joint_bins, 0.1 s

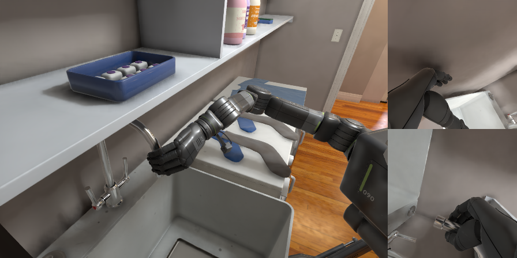R joints 111 41 -86 90 -115 38 142, 701 -144 1101, 90 -18 -41, 20 98 0, 8, tips 13 33 124, 21 59 124, 4 51 124, -12 56 120, -27 66 109. L joints 32 25 27 127 50 -88 79, 513 318 1020, 58 -77 -27, -76 -63 17, 96, tips 15 12 123, 21 -106 124, 4 -106 125, -13 -107 122, -28 -104 102. Torso joints 196. Camera 703 286 1465, -18 -83 -52, -98 20 3

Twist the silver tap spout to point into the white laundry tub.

130 131 130 137 125 135 136 41 129 122 128 128 135 128 128 135 128 128 134 129 128 132 128 128 128 128 128 128 128 128 255 128 128 128 128 128 128 128 128 128 128 128 128 128 128 128 128
